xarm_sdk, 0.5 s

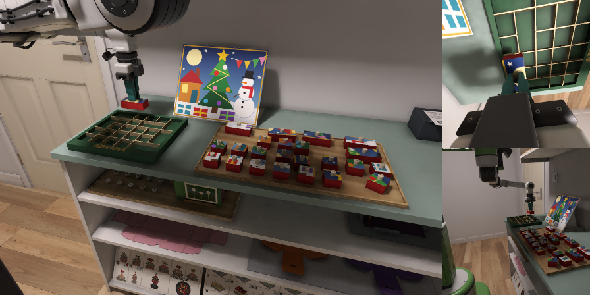R 720 314 110, 0 0 -100, -100 -3 0, 12. Base. Camera -86 -238 467, 82 23 -52, 27 -96 0
arm.set_servo_cartesian([719.6, 314.2, 110.2, 179.8, -0.1, -88.1])
arm.set_gripper_position(104)
base.move(0.0, 0.0, 0.0)

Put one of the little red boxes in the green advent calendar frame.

arm.set_servo_cartesian([725.9, 372.5, 99.6, 180.1, 0.1, -89.4])
arm.set_gripper_position(0)
base.move(0.2, 0.0, 0.0)
